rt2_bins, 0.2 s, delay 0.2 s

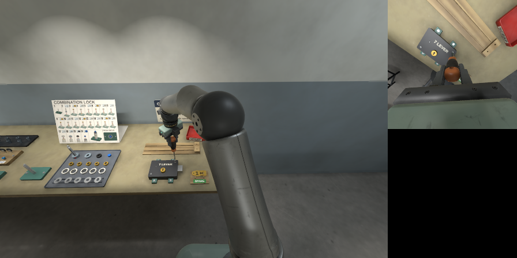R 539 266 209, 1 2 -100, 73 -68 0, 31. Camera 17 151 750, 76 1 -65, 1 -100 0

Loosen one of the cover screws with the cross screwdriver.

0 128 128 128 128 128 219 202
